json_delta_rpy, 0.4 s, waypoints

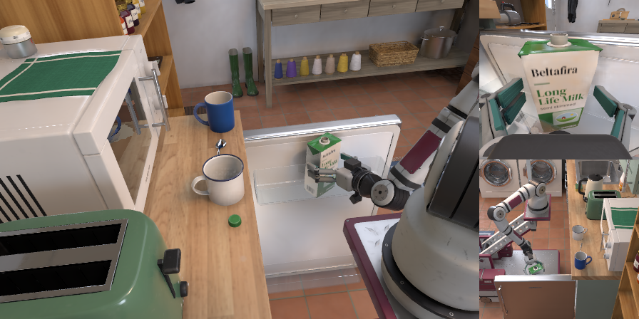R 228 -516 774, 36 -90 -25, -93 -37 -1, 115. Camera 509 240 1421, -2 -78 -62, -99 8 -7

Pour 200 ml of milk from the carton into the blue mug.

{"arm": {"position": {"x": 7.9, "y": -24.8, "z": -19.4}, "rotation": {"roll": 0.1, "pitch": 0.0, "yaw": 0.1}, "grip": 0.95}}
